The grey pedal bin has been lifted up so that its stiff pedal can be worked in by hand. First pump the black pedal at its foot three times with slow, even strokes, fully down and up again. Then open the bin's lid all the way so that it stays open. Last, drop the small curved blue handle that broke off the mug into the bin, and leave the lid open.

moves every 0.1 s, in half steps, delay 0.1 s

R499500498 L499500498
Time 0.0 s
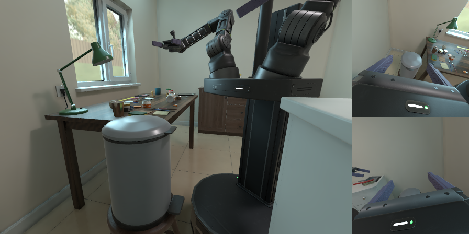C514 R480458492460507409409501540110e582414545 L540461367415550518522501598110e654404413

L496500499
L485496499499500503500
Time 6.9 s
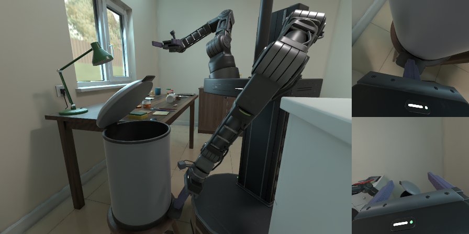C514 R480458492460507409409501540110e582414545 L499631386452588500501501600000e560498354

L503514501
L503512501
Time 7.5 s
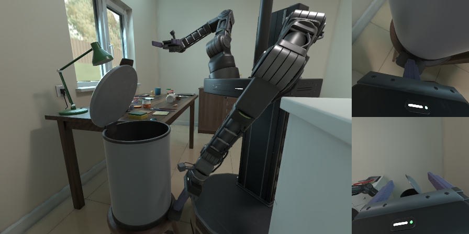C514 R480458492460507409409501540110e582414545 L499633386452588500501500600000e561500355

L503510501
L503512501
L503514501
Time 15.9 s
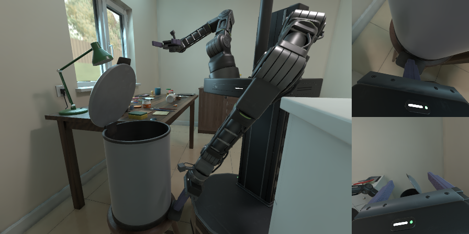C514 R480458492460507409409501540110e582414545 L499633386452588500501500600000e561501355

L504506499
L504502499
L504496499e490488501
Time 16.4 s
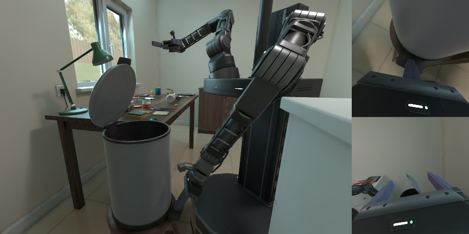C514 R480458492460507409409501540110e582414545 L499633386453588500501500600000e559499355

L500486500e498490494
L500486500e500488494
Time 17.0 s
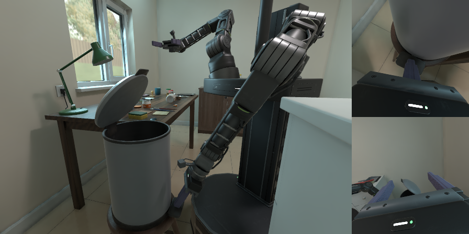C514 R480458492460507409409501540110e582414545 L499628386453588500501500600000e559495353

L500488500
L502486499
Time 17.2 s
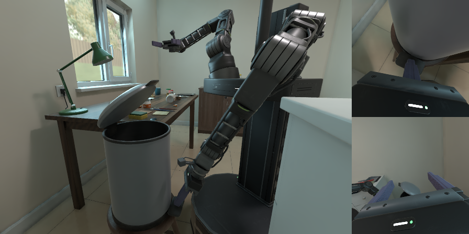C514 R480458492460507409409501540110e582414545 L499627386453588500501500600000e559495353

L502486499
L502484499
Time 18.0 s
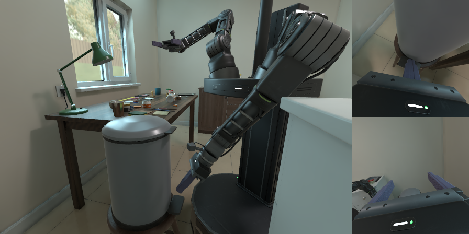C514 R480458492460507409409501540110e582414545 L501609385440580501501500600000e571488341

L510400499501502534500e581486466
L508404499502502535500e580494474
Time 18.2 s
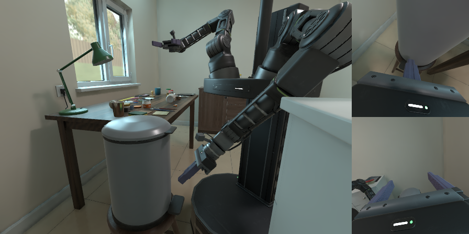C514 R480458492460507409408501540110e582414545 L503595384429570502502500600000e583484334

L504408501502502535500
L503410501500502536500
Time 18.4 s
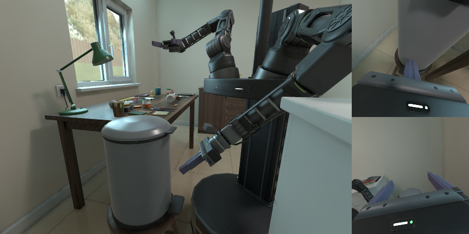C514 R480458492460507409409501540110e582414545 L504587384422563502503500600000e587484333

L501410502500502536500
L501412502502502535500
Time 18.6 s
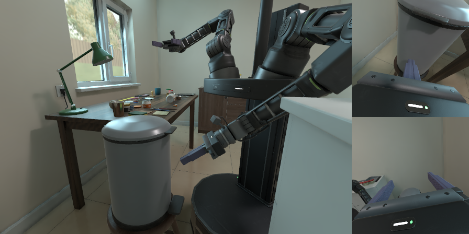C514 R480458492460507409409501540110e582414545 L504578385415553503504500600000e595483331

L501426502500502532500e541500496
L501442504500502523500
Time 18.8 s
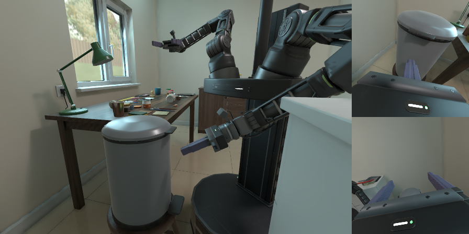C514 R480458492460507409409501540110e582414545 L504566385408539504504500600000e603483330

L501468502500500513500
hold
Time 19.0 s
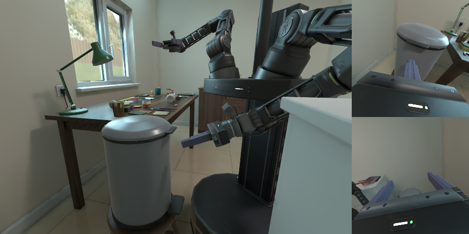C514 R480458492460507409409501540110e582414545 L504561385406533505505500600000e604482330

L500498500501500502500
hold
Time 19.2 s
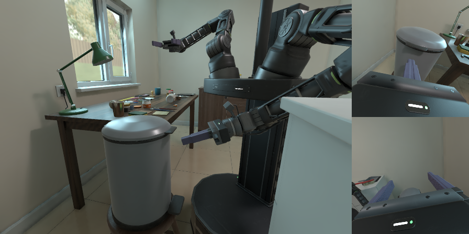C514 R480458492460507409409501540110e582414545 L504560385405532504504500600000e604483330

L498500501
L480498505
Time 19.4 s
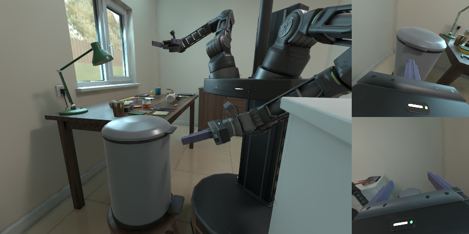C514 R480458492460507409409501540110e582414545 L504560385405531504505500600000e605483330

L465494510
L465482510
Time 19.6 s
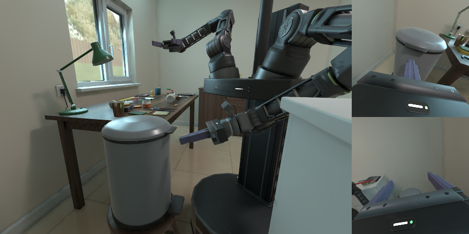C514 R480458492460507409409501540110e582414545 L501560386405531504505500600000e603483330

L473470507
L486460503
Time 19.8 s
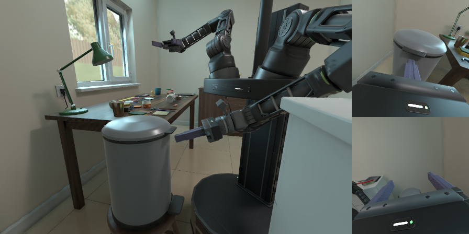C514 R480458492460507409409501540110e582414545 L498557387405531504505500600000e600483331

L496454501
L496446499
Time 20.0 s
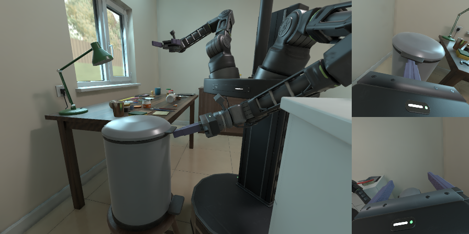C514 R480458492460507409409501540110e582414545 L496553387405531505505500600000e599481330

L492438501501500502500
L486426503499500504500
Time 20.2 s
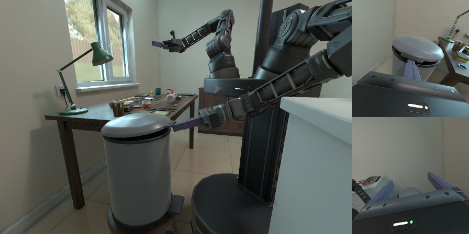C514 R480458492460507409409501540110e582414545 L496547387405531504505500600000e600476329

L480418505e486436496
L471412508
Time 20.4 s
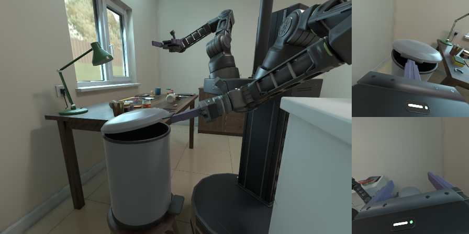C514 R480458492460507409409501540110e582414545 L494538388405530504505500600000e599471329

L462406511501500502500
L452406514501500504500
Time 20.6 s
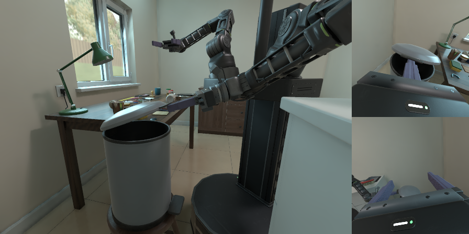C514 R480458492460507409409501540110e582414545 L491529389405530504505500600000e597462329

L444410515
L438414515499500504500
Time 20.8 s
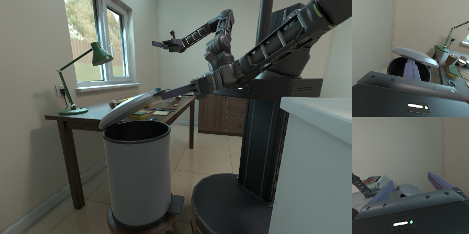C514 R480458492460507409409501540110e582414545 L485518390404529504505500600000e594455330

L430418518e457442521
L424426518e448448528
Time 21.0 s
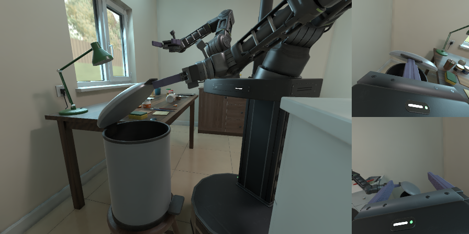C514 R480458492460507409409501540110e582414545 L478509392404528505505500600000e590448332

L419434522501500502500e447460529
L414444521501500504500e443476530
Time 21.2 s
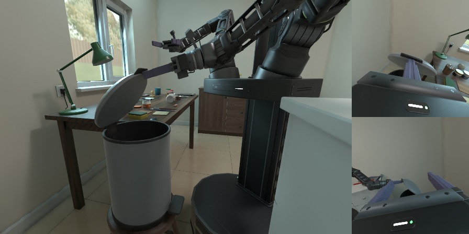C514 R480458492460507409409501541110e582414545 L469501395404528504505500600000e584442335

L412452522
L414462521499500503500
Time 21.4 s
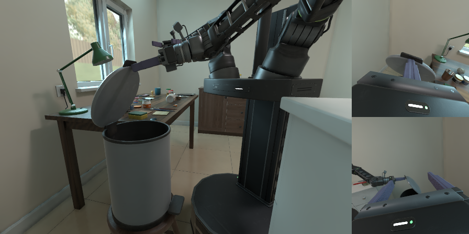C514 R480458492460507409409501541110e582414545 L457495398404526505505500600000e575438341

L417470522499500503500
L424480520501500504500
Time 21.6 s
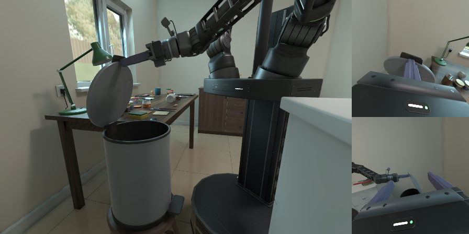C514 R480458492460507409409501541110e582414545 L449492400404526504505500600000e571438343

L434486517
L444492511
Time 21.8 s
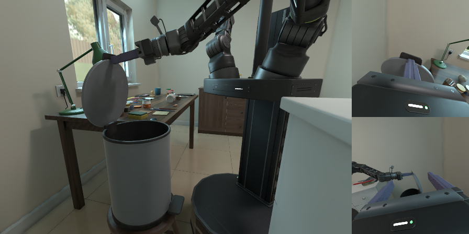C514 R480458492460507409409501541110e582414545 L441490403403525505505500600000e565439346

L455494509
L467496507
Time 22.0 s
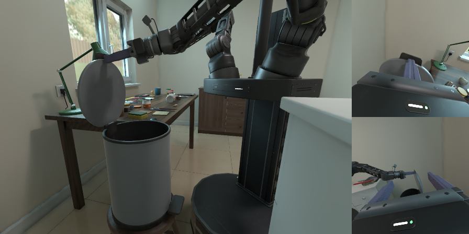C514 R480458492460507409409501541110e582414545 L435489404403525505505500600000e561441349

L477496506
L489498504
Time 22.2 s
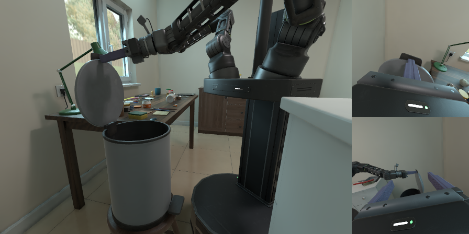C514 R480458492460507409409501540110e582414545 L431489405403525505505500600000e558441351

hold
hold
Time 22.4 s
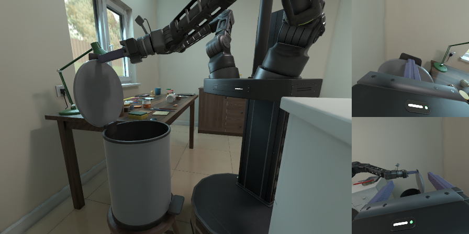C514 R480458492460507409409501540110e582414545 L430489406403525505505500600000e557442352

hold
L503498497
hold
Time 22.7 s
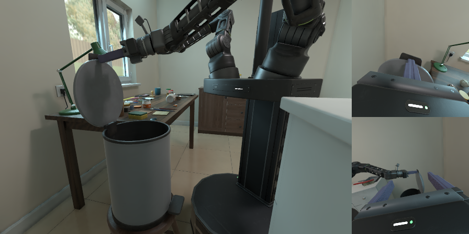C514 R480458492460507409409501540110e582414545 L430489406403525505505500600000e557442352

L505496496
L505496496
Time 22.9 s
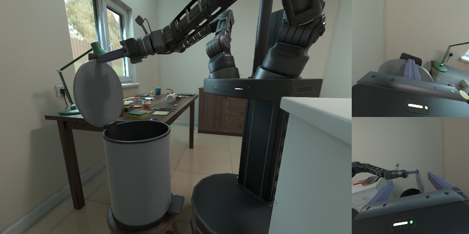C514 R480458492460507409409501540110e582414545 L430489405403525505505500600000e557442352

hold
hold
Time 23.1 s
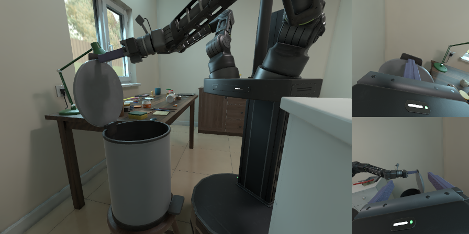C514 R480458492460507409409501540110e582414545 L430489405403525505505500600000e557442352

R489508491504502492500 L525504485501498496500
R475518483509506484496 L551510470502494489537
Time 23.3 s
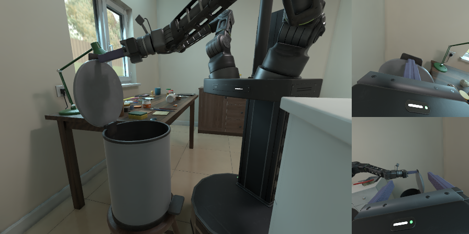C514 R478459491459509409409503541110e581413544 L432489404404526504504500600000e559440351

R466528474514510478500 L570514457502490482500
R460536469514512474493 L582518450503488478540
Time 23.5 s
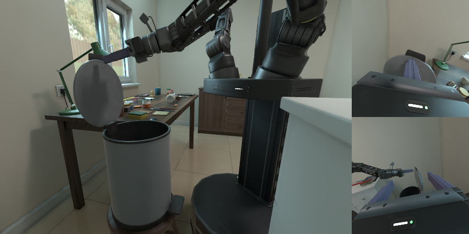C514 R474462489457516411411509544107e577410542 L439491399405532501501499600003e564436349

R457542468516514473500 L589520446504488475540
R458546470518516473497 L591522445505488473540
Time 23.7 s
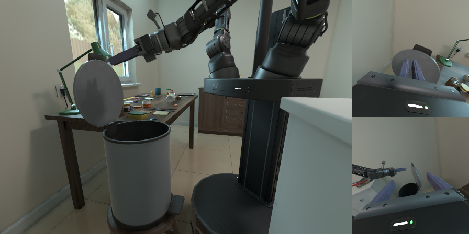C514 R469466485456526414414515549103e573406539 L449493393409540497496497600021e571429348

R460550471518516473500 L592522447504488473540
R463552473516518473497 L592520447504488475540
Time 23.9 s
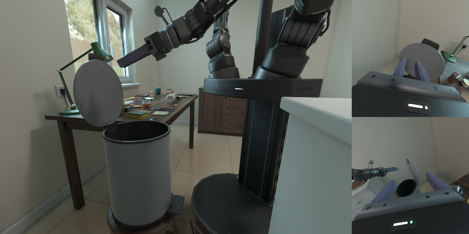C514 R466470483454534418418520554100e570404538 L456495389412547495492497600034e575425348

R467554473517518475500 L592520447504488475540
R472556474517520475496 L592520447504488473540
